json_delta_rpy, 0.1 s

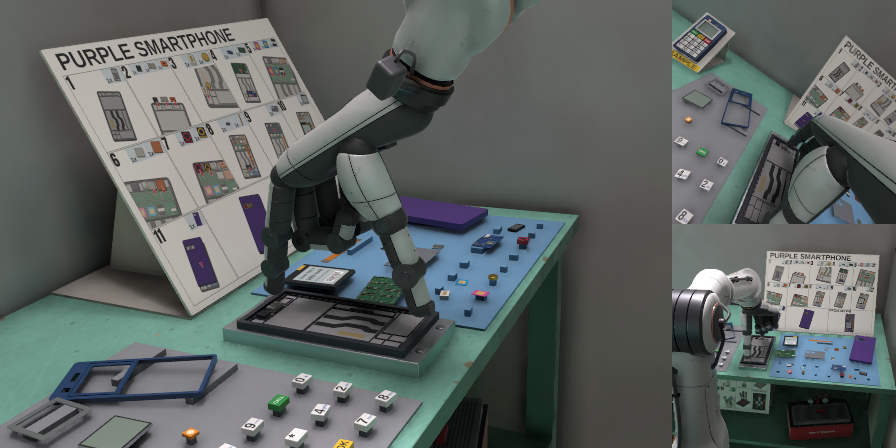R 621 44 816, -5 0 -100, 100 -8 -5, 98, tips 22 -15 175, 21 147 177, 9 62 105, -14 57 94, -31 55 84. Base. Camera 281 654 1098, 47 -83 -30, -88 -47 -5

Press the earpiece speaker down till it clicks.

{"arm": {"position": {"x": 0.1, "y": 0.8, "z": -3.1}, "grip": 0.73}}
